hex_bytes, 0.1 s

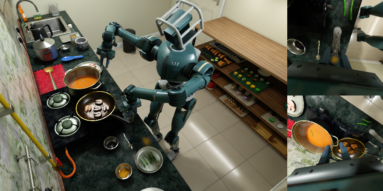R -264 786 1035, -24 96 -12, 92 19 -35, 30. L -68 995 777, 2 100 -5, 91 0 43, 27. Base. Camera 1992, 0 72 69, 100 0 0

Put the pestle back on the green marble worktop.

800800800800800800BA67488008878057B0801C52800800800
